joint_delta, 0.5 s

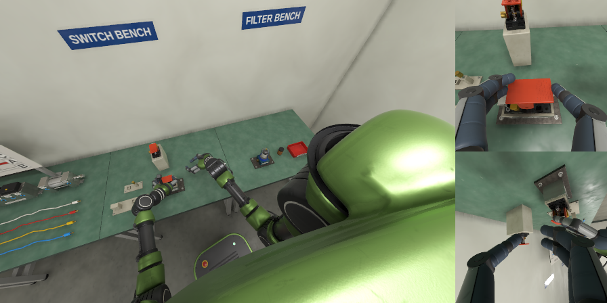R joints -10 -8 106 -12 -35 -101, 580 -76 981, 54 61 -58, -74 67 1, 30, tips 0 -24 145, 12 23 147, -12 23 147. L joints -6 -4 94 52 -60 42, 595 79 930, 79 -16 -59, -27 -96 -11, 61, tips 0 40 145, 12 -33 146, -12 -43 147. Torso joints 737. Base. Camera 95 -37 1732, 50 -29 -82, -51 -86 0

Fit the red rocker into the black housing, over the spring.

R500500500500500500501t500500500i500500500m500500500 L500502483507508487485t500491499i500500500m500515499 B500500500
